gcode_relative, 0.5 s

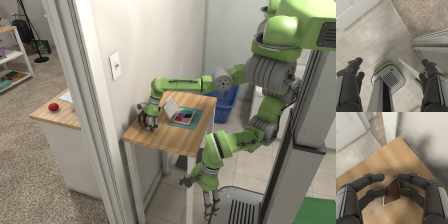R 624 51 852, 26 37 -89, 82 -57 0, 22, tips 18 -21 129, 18 17 129, -18 23 130, -18 -23 130. L 237 422 926, 20 3 -98, 79 -60 14, 126, tips 18 74 147, 18 -74 147, -18 -74 147, -18 74 147. Base. Camera 130 934 1644, 31 -76 -57, -94 -35 -3

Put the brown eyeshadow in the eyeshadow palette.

T1 G91 G1 X0.8 Y0.6 Z7.6 A0.4 B-0.1 C-0.5 S20.4
